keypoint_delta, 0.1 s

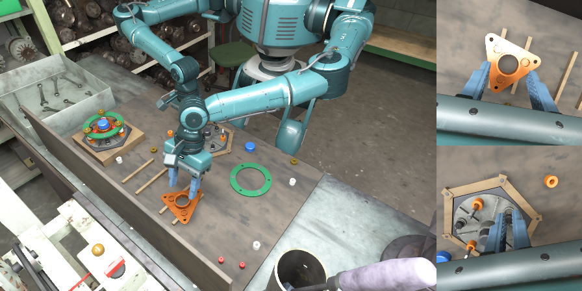R -89 590 659, 0 100 0, -78 0 63, 11. L -90 568 412, -17 96 -24, -81 0 58, 55. Base. Camera 650, 0 71 70, 100 0 0

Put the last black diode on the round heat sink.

R502503502493500507509500493 L500500500 B500500500
